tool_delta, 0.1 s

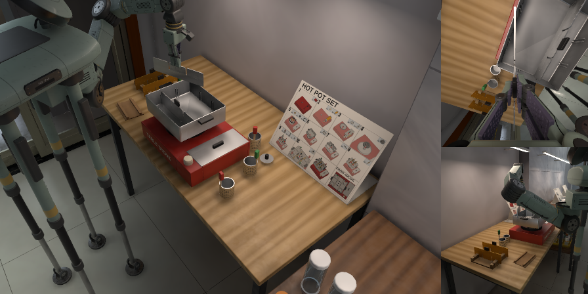R -176 770 1335, -1 100 1, -50 0 -87, 7. Base. Camera 1080, 0 68 73, 100 0 0

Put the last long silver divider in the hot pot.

R556531500501501523493 B500500500
